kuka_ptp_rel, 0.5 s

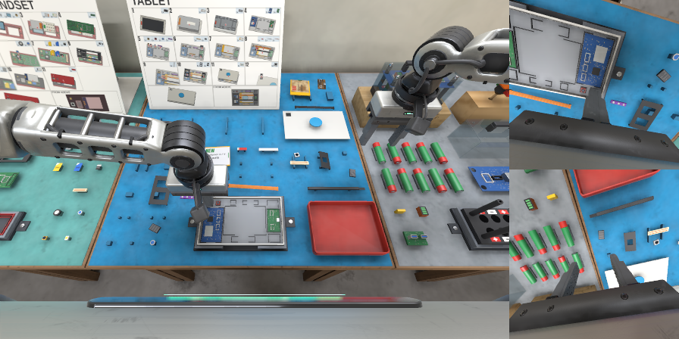R joints 96 56 -115 99 -90 69 -135, 445 -290 112, 0 0 -100, 4 100 0, 58. L joints 71 36 -105 117 64 -75 86, 324 108 37, 0 0 -100, 0 100 0, 0. Torso joints 463. Base. Head 0 58. Camera 109 0 519, 53 0 -85, 0 -100 0

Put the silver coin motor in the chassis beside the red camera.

R: PTP_REL {A1 -0.04, A2 -0.01, A3 0.00, A4 -0.07, A5 0.02, A6 -0.03, A7 -0.06}
L: PTP_REL {A1 1.91, A2 15.14, A3 -2.92, A4 15.14, A5 -3.20, A6 -0.34, A7 -0.02}
L: GRIP(19.0)
